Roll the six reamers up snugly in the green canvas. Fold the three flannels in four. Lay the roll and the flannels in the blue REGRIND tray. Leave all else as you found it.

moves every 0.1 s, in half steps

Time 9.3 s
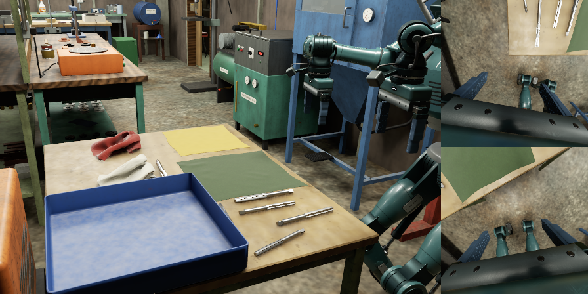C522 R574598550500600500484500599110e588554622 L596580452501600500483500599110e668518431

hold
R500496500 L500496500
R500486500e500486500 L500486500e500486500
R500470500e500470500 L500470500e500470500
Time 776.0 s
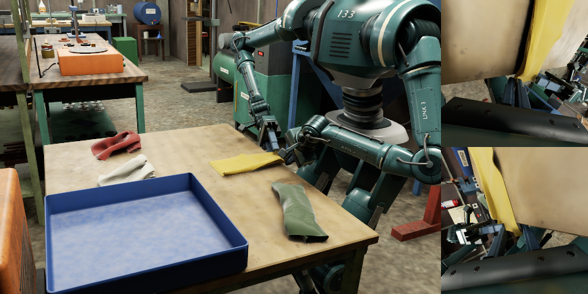C522 R547633558516543411492590542033e523556658 L556633542480573565465433565004e623597457

R502500499493500499500
R500502500497500499500
hold
R499500498
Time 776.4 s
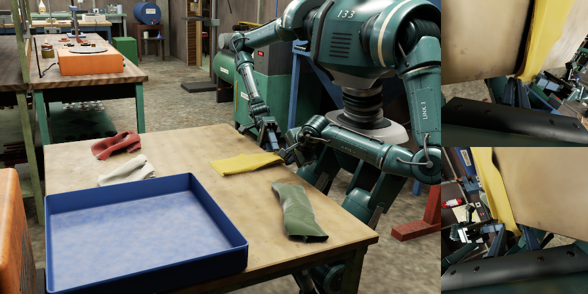C522 R547633558517541410493591540033e522557657 L556633542480573565465433565004e623597457

hold
hold
R500500500500500500512
R501500502
R500500504
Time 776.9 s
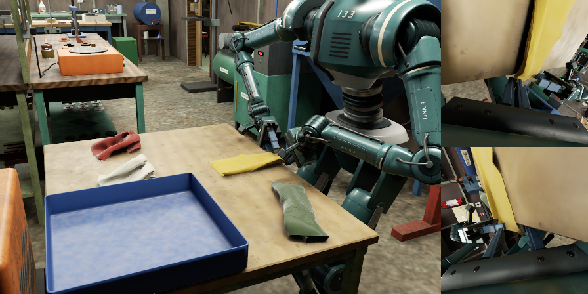C522 R547633558517541410493591540045e522557657 L556633542480573565465433565004e623597457

R499500507
R497500508
R496500511498502501500
R497502513
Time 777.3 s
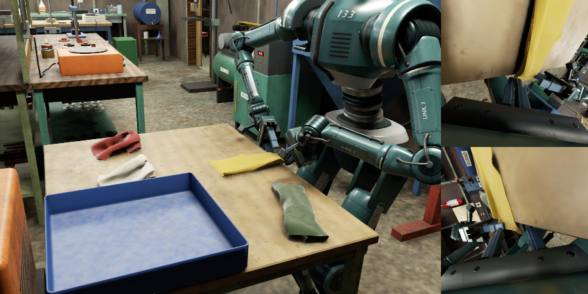C522 R546633560516540410493591540045e523556658 L556633542480573565465433565004e623597457

R497502513
R498502510
R499504503
R501506497
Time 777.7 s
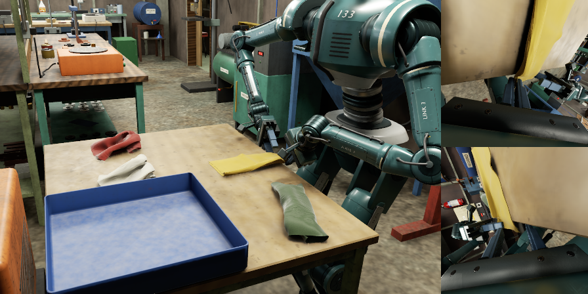C522 R546633562516540410493592540045e523555659 L556633542480573565465433565004e623597457

R503504492
R502502490
R503500487
R504500489
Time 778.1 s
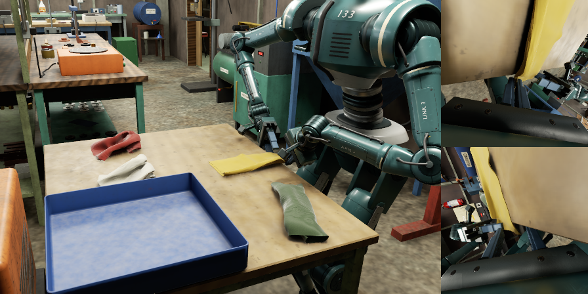C522 R547634560516540410493591540045e523557658 L556633542480573565465433565004e623597457

R504500489
R503500487
hold
R502500495
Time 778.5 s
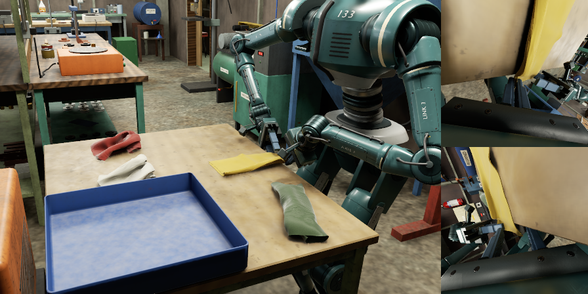C522 R547634558516540410493592540045e523558657 L556633542480573565465433565004e623597457

hold
hold
hold
R498500501500500500497
hold
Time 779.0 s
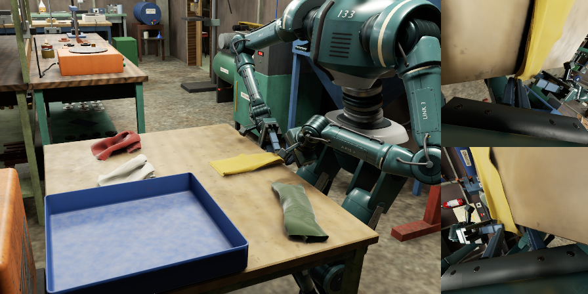C522 R547634557516540410493592540044e523558657 L556633542480573565465433565004e623597457

R500500500500500500497
R500500500500500500497
R500500500500500500497
R500500500500500500497
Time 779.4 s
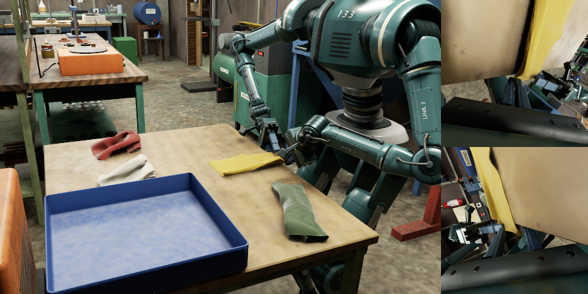C522 R547634558516540410493592540038e523558657 L556633542480573565465433565004e623597457

R500500500500500500497
R500500500500500500497
R500500500500500500497
R500500500500500500497
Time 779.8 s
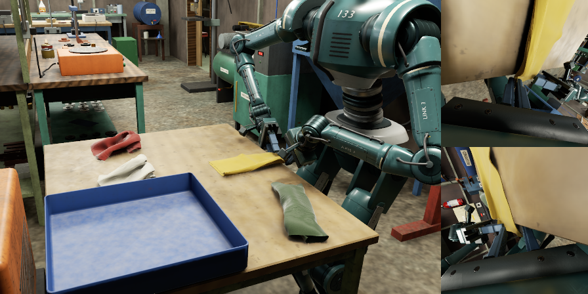C522 R547634558516540410493592540032e523558657 L556633542480573565465433565004e623597457

R500500500500500500497
R500500500500500500497
R500500500500500500497
R500500500500500500497
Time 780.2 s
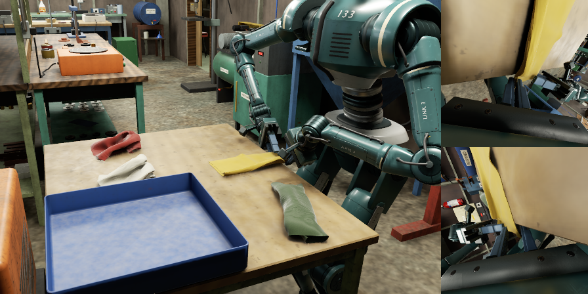C522 R547634558516540410493592540026e523558657 L556633542480573565465433565004e623597457

R500500500500500500497
R500500500500500500497
R500500500500500500497
R498500501500500500497
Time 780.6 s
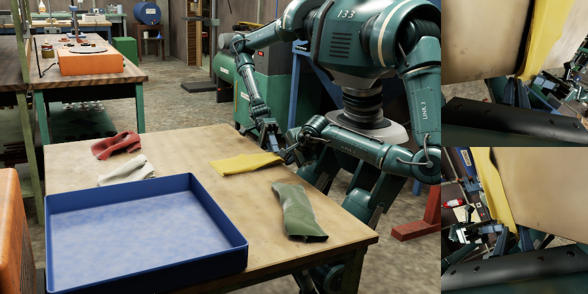C522 R547634558516540410493592540020e523558657 L556633542480573565465433565004e623597457

R498500501500500500497
R500500500500500500497
R500500500500500500497
R500500500500500500497
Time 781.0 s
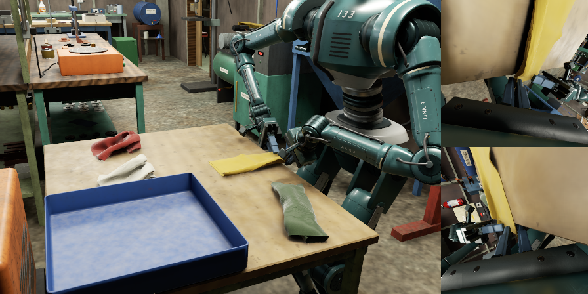C522 R547634558516540410493592540014e523558657 L556633542480573565465433565004e623597457

R500500500500500500497
R500500500500500500497
hold
R500502500500500500497
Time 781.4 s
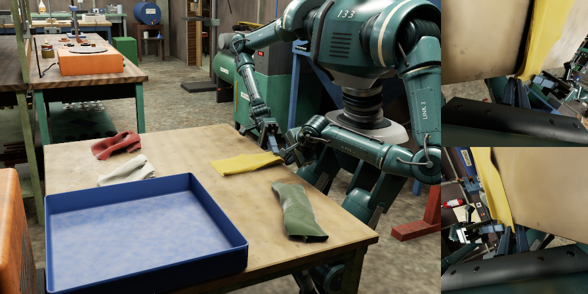C522 R547634558516540410493592540009e523558657 L556633542480573565465433565004e623597457

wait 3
R498504501
hold
R497504504
hold
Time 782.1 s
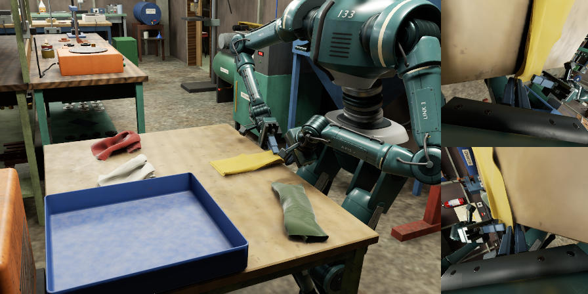C522 R547633557516539409493592539005e523558657 L556633542480573565465433565004e623597457

hold
R497504504
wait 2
R497502504
hold
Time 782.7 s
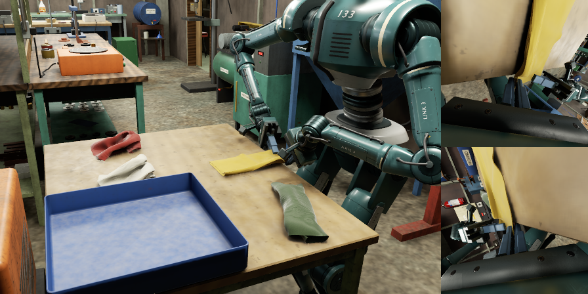C522 R547633558516539410493592539004e523558657 L556633542480573565465433565004e623597457

R498504505503502501497
hold
R500502504
R498504505504500498507
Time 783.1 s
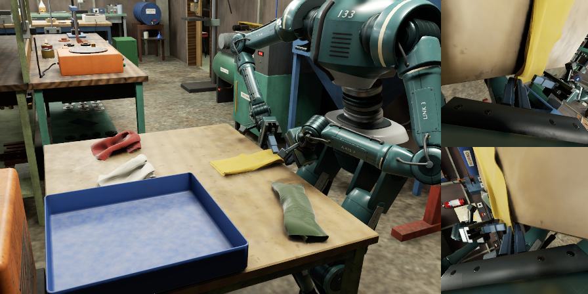C522 R547632558515540409492592539003e523558658 L556633542480573565465433565005e623597457

hold
hold
R498502505
hold
